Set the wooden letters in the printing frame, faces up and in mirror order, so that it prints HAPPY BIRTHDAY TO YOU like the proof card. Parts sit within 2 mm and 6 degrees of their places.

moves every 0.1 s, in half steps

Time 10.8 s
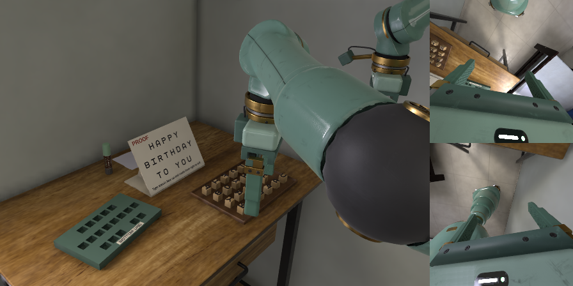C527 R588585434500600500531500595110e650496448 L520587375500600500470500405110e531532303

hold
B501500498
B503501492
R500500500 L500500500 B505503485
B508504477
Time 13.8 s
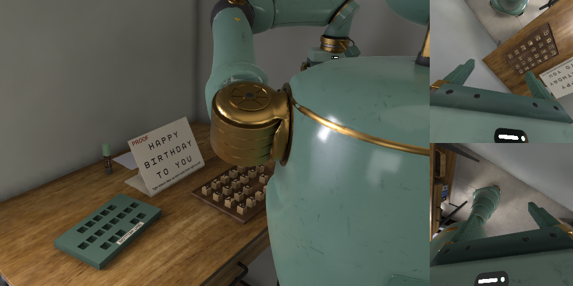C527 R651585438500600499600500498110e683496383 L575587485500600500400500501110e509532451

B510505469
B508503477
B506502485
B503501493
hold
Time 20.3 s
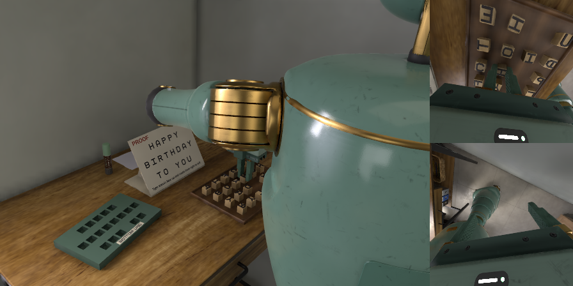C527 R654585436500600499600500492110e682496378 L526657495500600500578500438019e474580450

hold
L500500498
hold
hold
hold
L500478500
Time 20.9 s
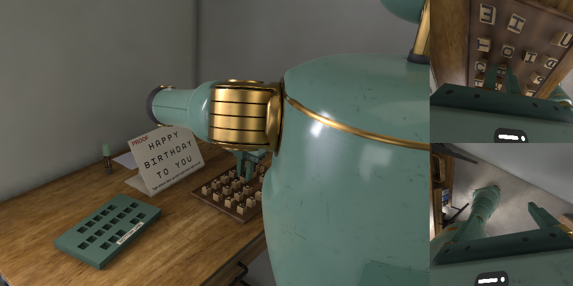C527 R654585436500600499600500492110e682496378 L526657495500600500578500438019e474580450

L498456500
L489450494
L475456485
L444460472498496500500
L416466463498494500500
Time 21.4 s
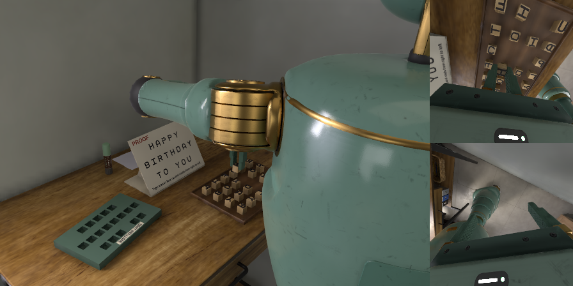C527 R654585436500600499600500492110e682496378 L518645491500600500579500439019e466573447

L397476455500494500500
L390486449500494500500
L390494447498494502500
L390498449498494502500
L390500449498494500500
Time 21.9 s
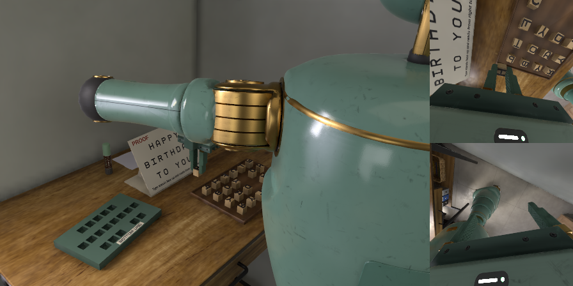C527 R654585436500600499600500492110e683496378 L488642478500600500583500444019e446568426

L389502451500494500500
L390502449500494500500
L390500449500492500500
L390502449498492500500
L389506451498494502500
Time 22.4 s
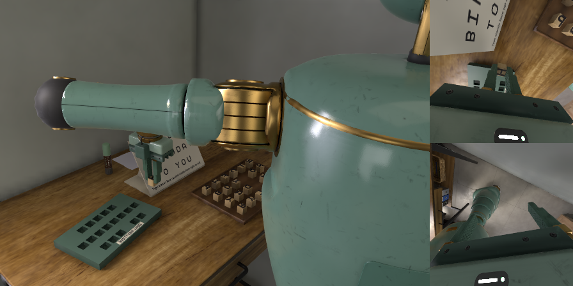C527 R654585436500600499600500492110e683496378 L458642465501600500586500449019e436561403

L389508451500494502500
L393508452500494500500
L407508457500494500500
L425508467
L453508480500498500500
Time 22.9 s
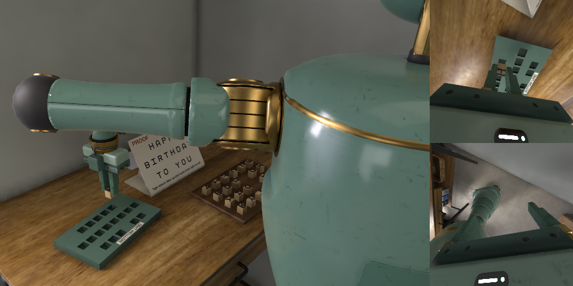C527 R654585436500600499600500492110e682496378 L433645454500600500588500453019e434556390

L477508491
L495510497
L500512500
L500508500
hold
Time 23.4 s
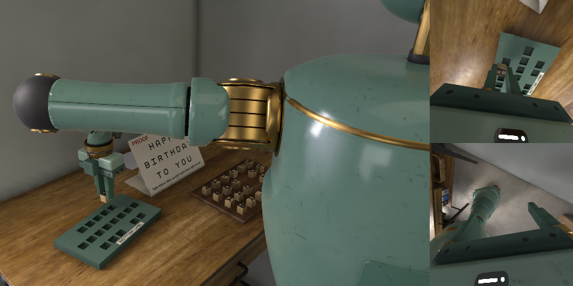C527 R654585436500600499600500492110e682496378 L432647453500600500588500453019e434557390

hold
hold
L512502500500500502500
L522504500500502502500
L518504500
L508504500
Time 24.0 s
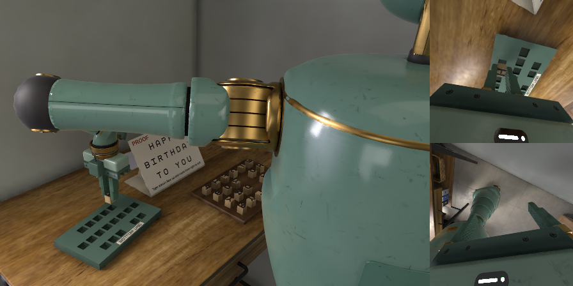C527 R654585436500600499600500492110e682496378 L435648453499600500588500452019e434557390

L502514498
L500524500
L500522500
L500516500
L500514500
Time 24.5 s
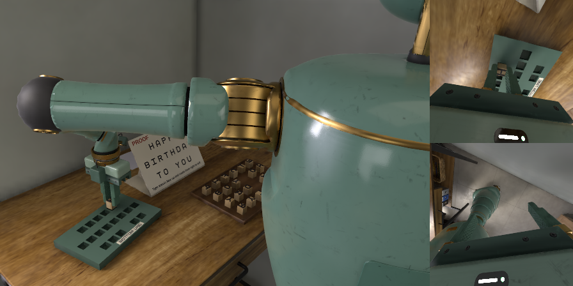C527 R654585436500600499600500492110e682496378 L435653453500600500588500452019e434558392

L500512500
hold
hold
L500500500
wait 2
L500504500
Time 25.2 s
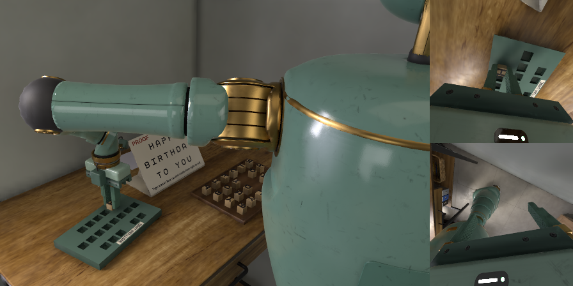C527 R654585436500600499600500492110e682496378 L435654453500600500588500452019e434559393

L500508500500500500515
L500506500500500500512
hold
hold
hold
hold
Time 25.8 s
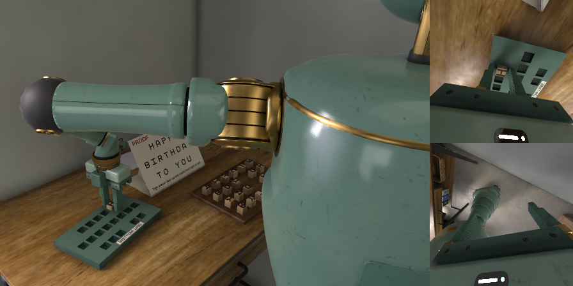C527 R654585436500600499600500492110e682496378 L435656453500600500588500452031e434559394

L500480498
L502462498500502498500
L512458502502508498500
L527462506500516500500
L558464514500536502500
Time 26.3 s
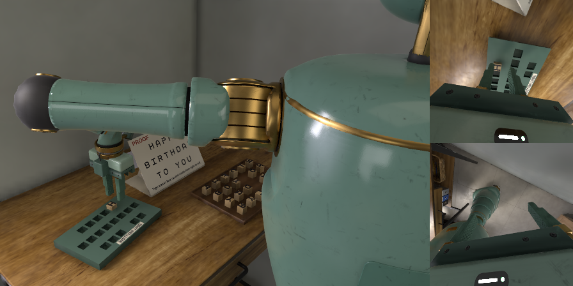C527 R654585436500600499600500492110e682496378 L439647454500600500583500444031e434557391

L588470520500554500500
L605480523500564500500
L614488523500570500500
L615492525500572500500
L613496525500570500500
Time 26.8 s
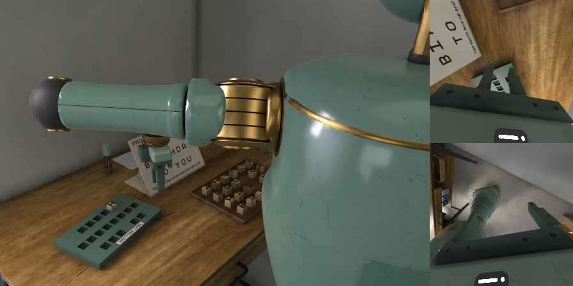C527 R654585436500600499600500492110e682496378 L469642461500600501534501406031e435561399

L613500525500570500500e520526575
L615502525500570500500e528522585
L615502527500570500500
L615508525500570500500
L615512525500570500500
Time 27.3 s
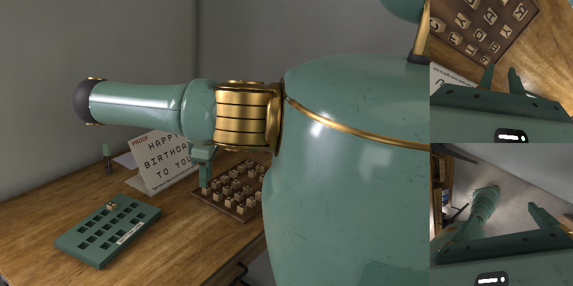C527 R654585436500600499600500492110e682496378 L500644468500600500468500405031e444568422

L611514524500568500500
L598516522500560500500
L578516518500548500500
L549516510500530500500
L522516502500514498500
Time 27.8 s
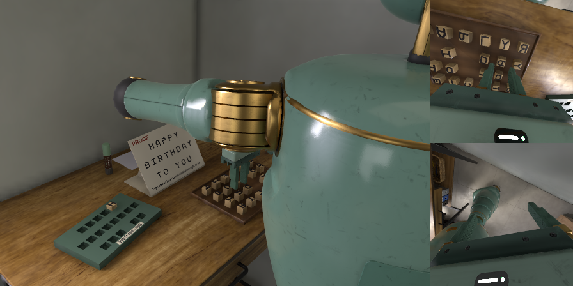C527 R654585436500600499600500492110e682496378 L521649472499600500431499428031e459573441

L506516499
L500514500
L500508500500500500500
L500502500
hold
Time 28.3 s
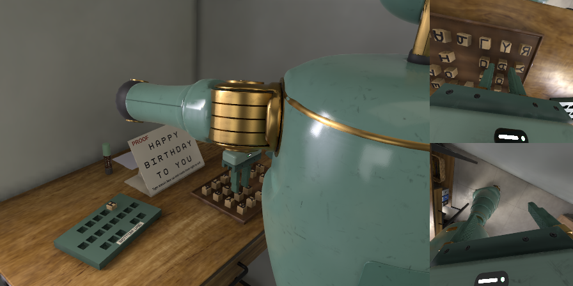C527 R654585436500600499600500492110e682497378 L521651472500600500430500428031e460574441

hold
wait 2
L500512498
L501524496
L500528498
L500522500
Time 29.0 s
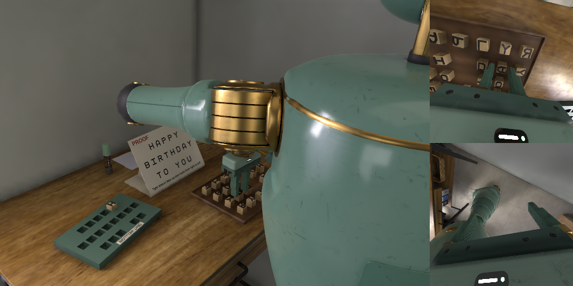C527 R654585436500600499600500492110e682497378 L521655472500600500430500428031e460576441

L500512498
L500504498500500500469
L500500500
hold
L500498500
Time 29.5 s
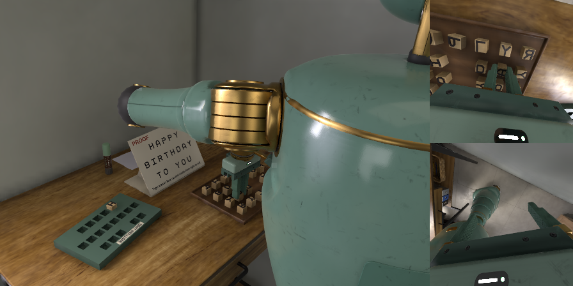C527 R654585436500600499600500492110e682497378 L521657472500600500430500428019e460577441

hold
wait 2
L500478500
L498458498502498500500
L489452496500492500500
L471454490500484500500
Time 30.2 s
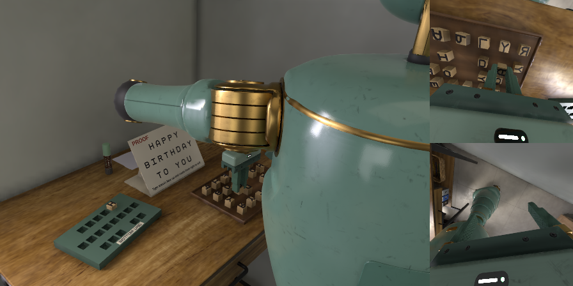C527 R654585436500600499600500492110e682497378 L520650472500600500432500426019e458573440

L438460482500466500500
L407468473500446500500
L388478467498434500500
L382486466498430500500
L382494466500430500500
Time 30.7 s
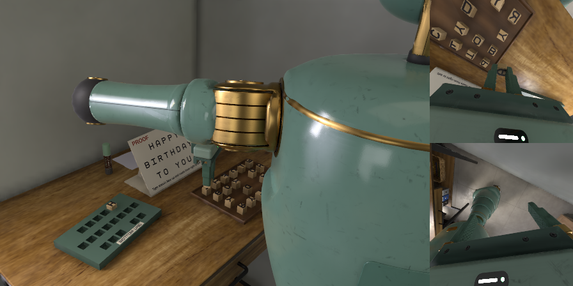C527 R654585436500600499600500492110e682497378 L496642465500600500475500403019e442567420

L382498468500430500500
L382500468500430500500
L380502468500430500500
L380504466500430500500
L382506466498430500500
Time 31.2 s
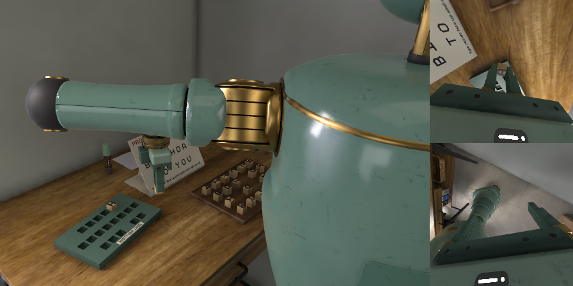C527 R654585436500600499600500492110e682497378 L463642456500600501541500409019e435559395

L382510468498430500500
L384512469500432500500
L398512471500440502500
L419514478500452502500
L450514486500470500500
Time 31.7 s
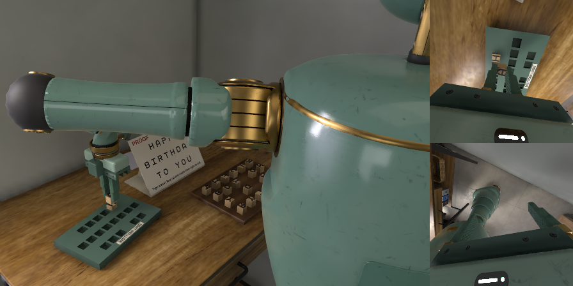C527 R654585436500600499600500492110e682497378 L435645448500600500584500446019e434554385

L477512493500486500500
L494512499
L500514500
hold
L500502500
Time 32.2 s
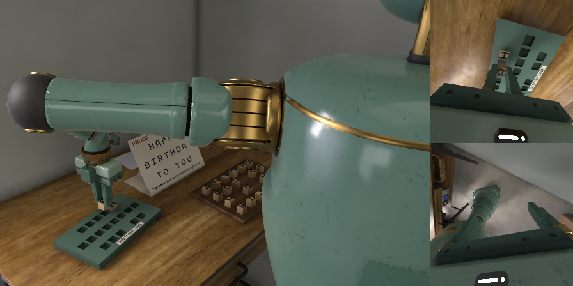C527 R654585436500600499600500492110e682497378 L432649447500600500588500452019e434555386

hold
hold
L502510500500500502500
L502518500
L500518500
L500516498
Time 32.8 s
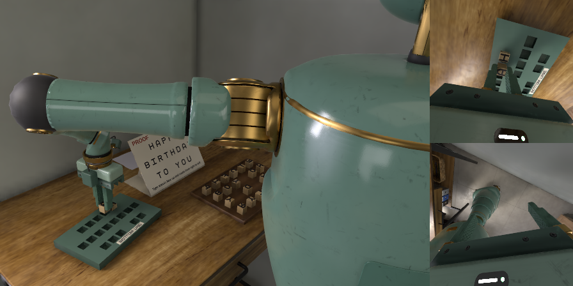C527 R654585436500600499600500492110e682497378 L432652447500600500588500452019e434556388

L500514498
L500510500
L500506500
hold
L500500500
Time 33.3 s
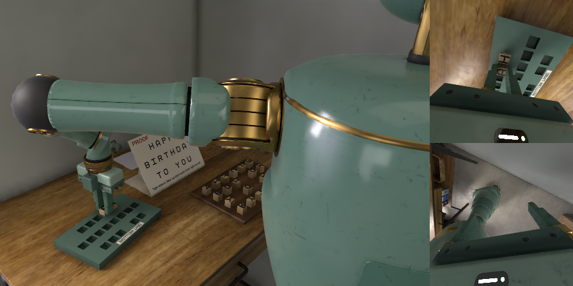C527 R654585436500600499600500492110e682497378 L432654447500600499588500452019e434557389

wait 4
L500500502
hold
hold
L500504502500500500500
L500508502500500500515
L500508502500500500512
hold
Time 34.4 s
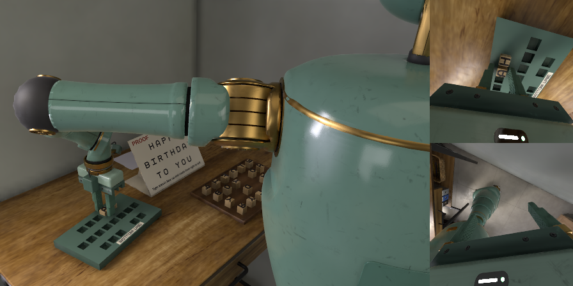C527 R654585436500600499600500492110e682497378 L432656448500600499588500452031e434557390

hold
hold
hold
hold
L500480498502500500500
L502462498502502498500
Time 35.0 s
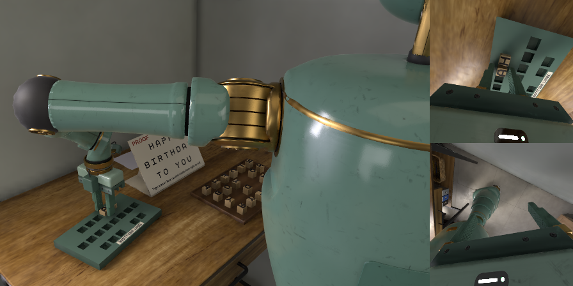C527 R654585436500600499600500492110e682497378 L432654447500600500588500452031e434557389

L509456504502508498500e498494479
L524460511500518500500e500498490
L552466525500540500500e499504506
L578470536500562500500
L595478544500576502500
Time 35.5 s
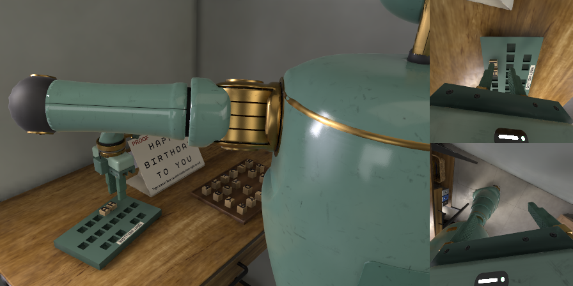C527 R654585436500600499600500492110e682496378 L442644452500600501570500429031e434556388

L603486545500580502500
L605494548500582500500
L603498547498582500500
L603504547500582500500
L603508547500580500500
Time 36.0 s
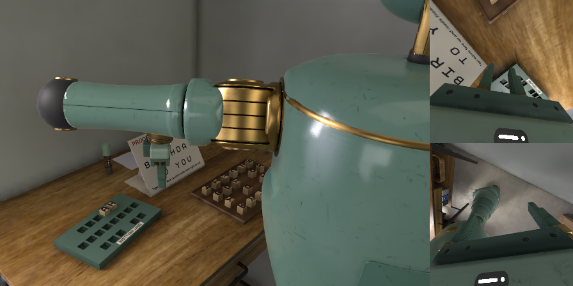C527 R654585436500600499600500492110e682496378 L470643465500600500500500400031e437563406

L603512547500580500500e533526588
L601514547500580500500e541520590
L587514542500570500500
L571516531500556500500
L543518519500534498500
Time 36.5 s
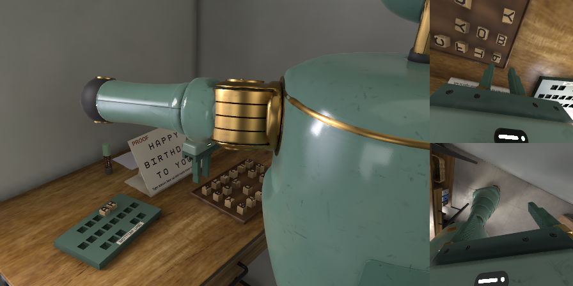C527 R654585436500600499600500492110e682496378 L495647477499600500438499422031e447569428

L521516508502516498500
L506516501
L500514500
L500508500
hold
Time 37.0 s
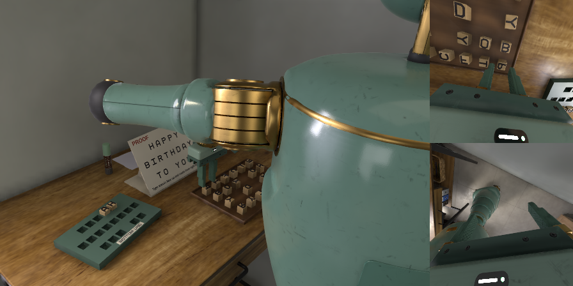C527 R654585436500600499600500492110e682496378 L498651478500600500432500427031e449571430

hold
hold
L498514500500502500500
L498528500
L498530500500502500500
